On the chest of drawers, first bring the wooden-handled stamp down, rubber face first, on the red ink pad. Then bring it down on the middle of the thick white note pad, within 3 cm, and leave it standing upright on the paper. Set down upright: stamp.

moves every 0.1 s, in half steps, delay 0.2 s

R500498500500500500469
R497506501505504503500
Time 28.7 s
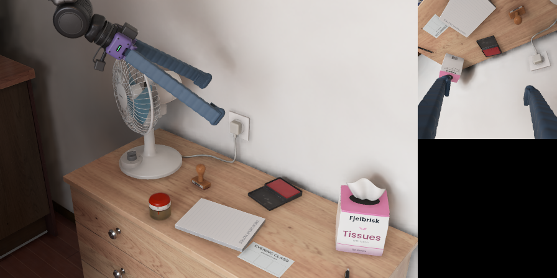C528 R500654580579559514486496599190e392489539

R493516500511512509460
R489524498516518515467
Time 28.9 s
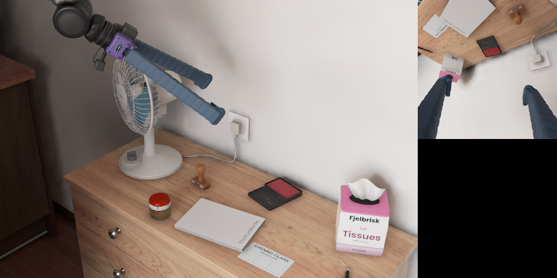C528 R500655580579560514487495599161e392489539

R487528498519522518460
R487530498521522519468
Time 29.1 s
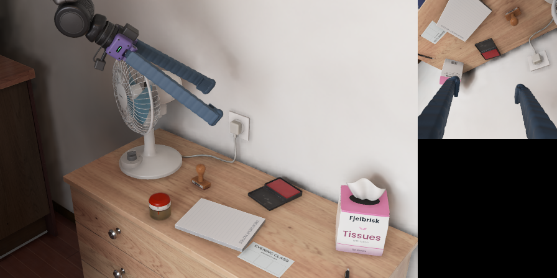C528 R499657580577563512494489599129e392489539

R488532499520522520461
R488530499520524520500
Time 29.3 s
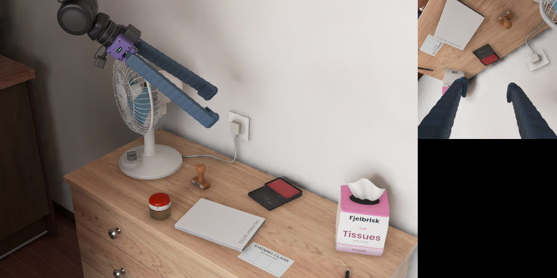C528 R497661580573567511504481598097e392489539

R487530498521524519500
R488528499519524518500
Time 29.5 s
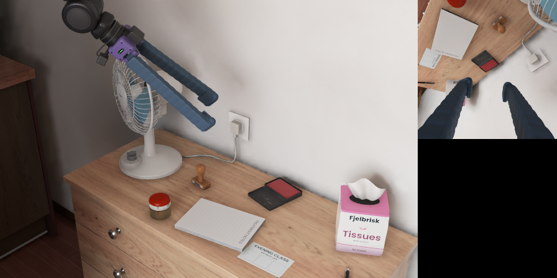C528 R496665580569572509514474595066e393489539

R488528499519524518500
R487528501521524519500
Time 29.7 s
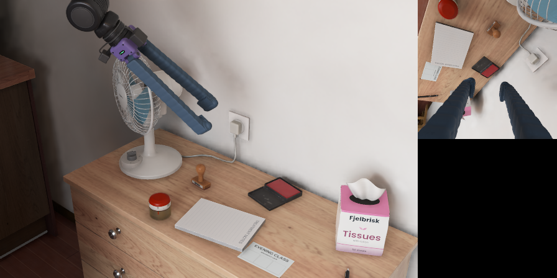C528 R494668580565576509525468591065e394490539

R487528501521524519500
R490528501519524518500
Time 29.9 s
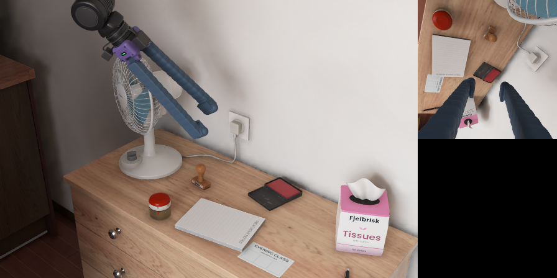C528 R493672580561579509536463586065e395490538

R490528501519526518500
R489528502519526518500
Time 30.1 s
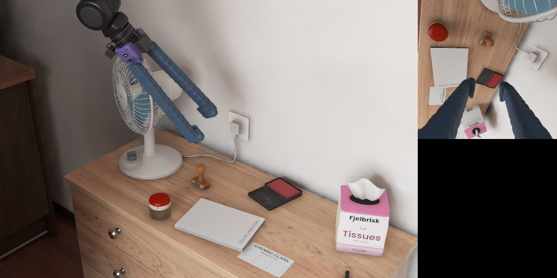C528 R492675580556582509546460579065e397491537

R490526501519524518500
R492526502519524518500
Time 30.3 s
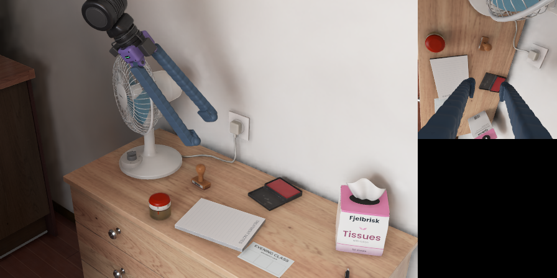C528 R490678581552585510556458571065e399492537

R491526503519526518500
R491526503519526518500
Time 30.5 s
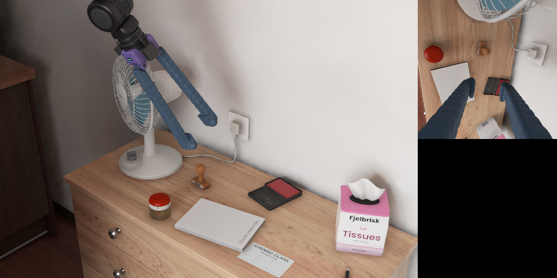C528 R490681581547588512565457562065e402493536

R491526503519526518500
R492528502518526519500
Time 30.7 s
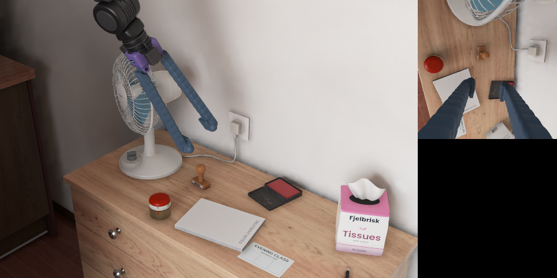C528 R488684581543590513574457552065e404494535

R491526503517526518500
R492524504518526517500
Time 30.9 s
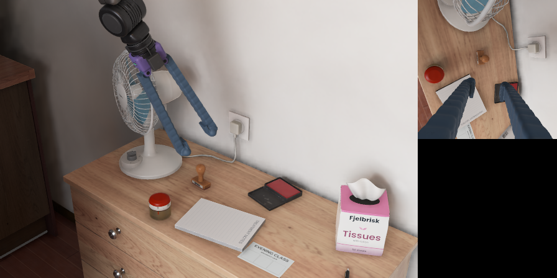C528 R487688582538591516582459541065e407495535

R492526504518526517500
R494526506519526518500
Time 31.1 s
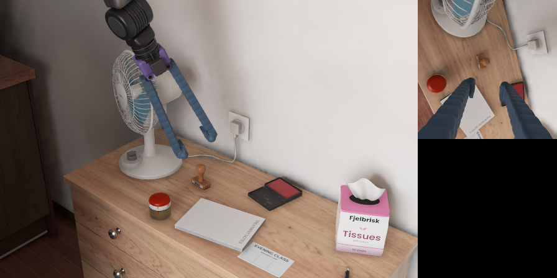C528 R486691582534593518588462530065e410497534

R496524507519526518500
R496524507518526517500
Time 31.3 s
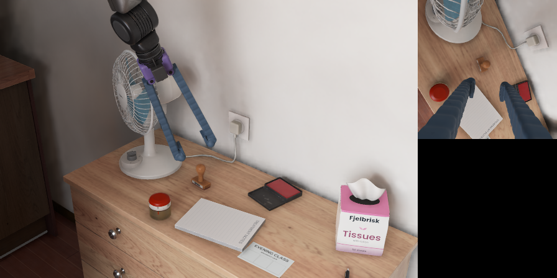C528 R486694583529593521593467518065e414499533

R496524507517526518500
R498524511517526518500
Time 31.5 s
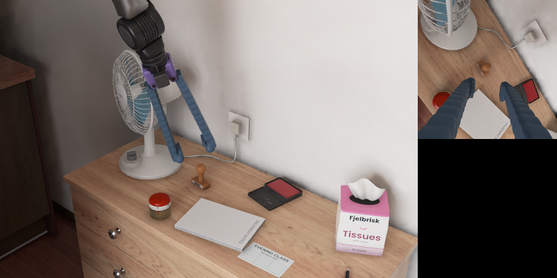C528 R485697584526594524596472506065e417501532

R498524511517526518500
R499524512518526517500
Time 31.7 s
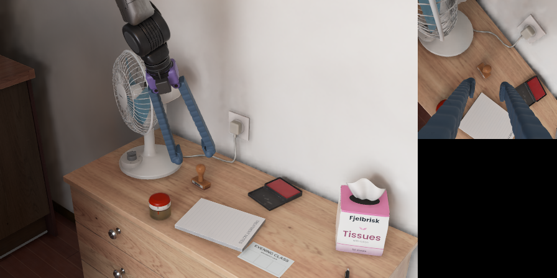C528 R485700585522594528598479495065e421504531

R500522514519526518500
R501520513518524517500
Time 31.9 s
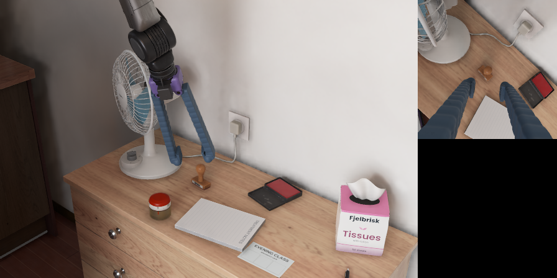C528 R484703586519593532598486484065e425506530

R503518514516522515500
R502512511512516511500
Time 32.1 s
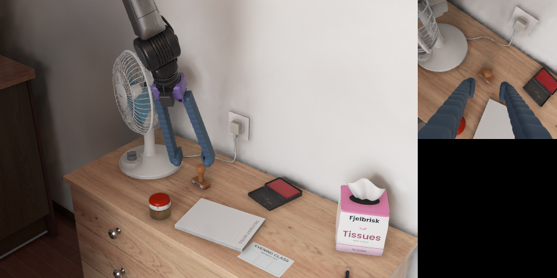C528 R485705588516592536596494474065e429509529

hold
R500498500502502501500
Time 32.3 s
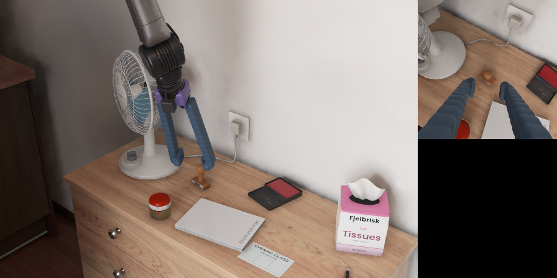C528 R485707589514591539595500467065e431512528

hold
hold
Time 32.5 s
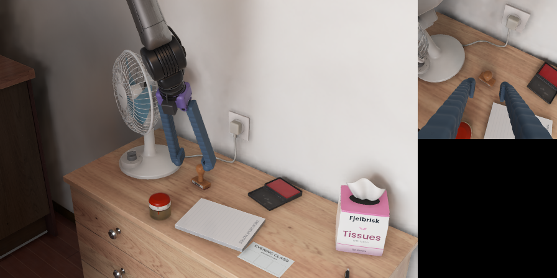C528 R485707589514591540594500467065e432512528

hold
hold
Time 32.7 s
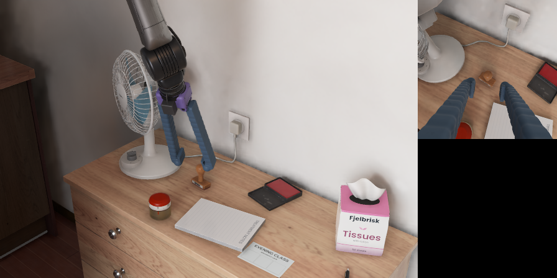C528 R485707589514591540594500466065e432512528

hold
R498496499
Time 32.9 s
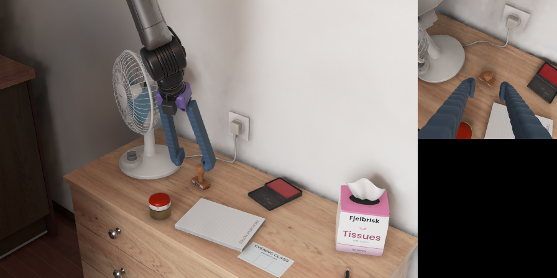C528 R485707589514591540594500466065e432512528

hold
R500496500
